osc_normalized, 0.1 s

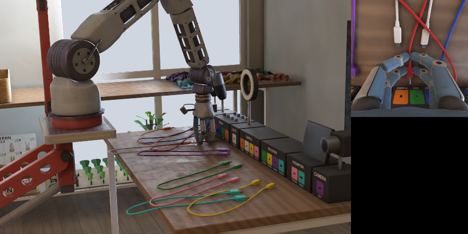R 757 217 14, 1 1 -100, -4 100 1, 0, tips 18 -7 145, 18 9 145, -18 13 146, -18 -11 146. Base. Camera 85 -1744 527, 27 94 -20, 96 -28 -3

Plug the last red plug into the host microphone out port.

[-0.004, 0.014, 0.063, 0.000, 0.000, 0.000, 1.00, 0.000, 0.042, -0.043, 0.000, -0.052, -0.068, 0.000, -0.053, -0.068, 0.000, 0.051, -0.068, 0.000, 0.000, 0.000]
